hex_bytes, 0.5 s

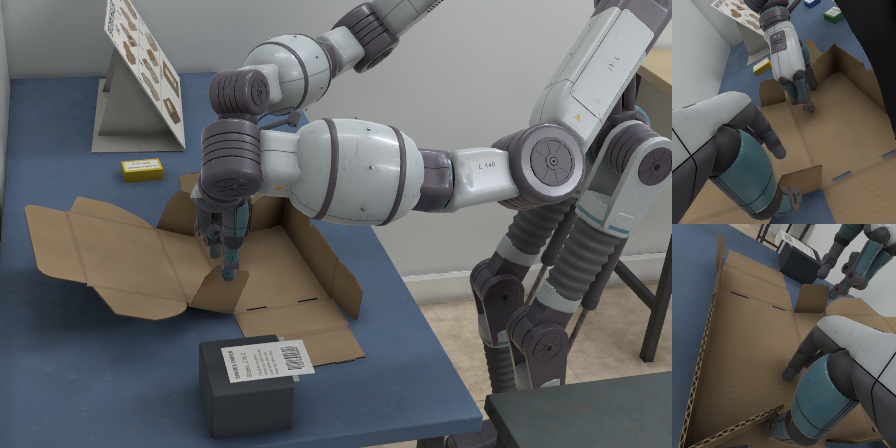R -120 854 1470, 0 100 0, -9 0 -100, 31, tips 23 22 153, 22 93 154, 8 54 93. L -128 770 1261, 1 100 0, 41 0 -91, 25, tips 21 -26 153, 22 -90 155, 9 -55 93. Base. Camera 877, 3 49 87, 100 -6 0

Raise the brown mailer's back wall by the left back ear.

800800800800800800C3C7F27FF7F88008008008008008007F280A909800800800E218027BD80180F85E801800800800800800800
